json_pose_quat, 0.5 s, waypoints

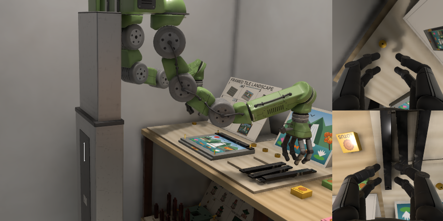R 524 -421 87, 0 0 -100, 4 100 -1, 30, tips 18 -23 146, 18 22 146, -18 23 147, -18 -23 146. L 564 364 94, -1 -1 -100, 65 -76 0, 33, tips 18 25 147, 18 -24 147, -18 -25 147, -18 25 147. Base. Camera -560 -1414 581, 45 86 -22, 89 -46 3
{"right": {"position": [0.524, -0.421, 0.087], "rotation": [0.002, -0.021, -1.000, 0.003], "gripper": 0.030, "thumb": [0.018, -0.023, 0.146], "index": [0.018, 0.022, 0.146], "middle": [-0.018, 0.023, 0.147], "ring": [-0.018, -0.023, 0.146]}, "left": {"position": [0.564, 0.364, 0.094], "rotation": [0.002, 0.938, 0.347, -0.004], "gripper": 0.033, "thumb": [0.018, 0.025, 0.147], "index": [0.018, -0.024, 0.147], "middle": [-0.018, -0.025, 0.147], "ring": [-0.018, 0.025, 0.147]}, "base": [0.000, 0.000, 0.000]}

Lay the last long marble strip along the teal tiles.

{"right": {"index": [0.018, 0.023, 0.146], "middle": [-0.018, 0.023, 0.146]}, "left": {"position": [0.565, 0.388, 0.095], "rotation": [-0.001, 0.946, 0.323, -0.002], "thumb": [0.018, 0.024, 0.147], "middle": [-0.018, -0.025, 0.146]}}
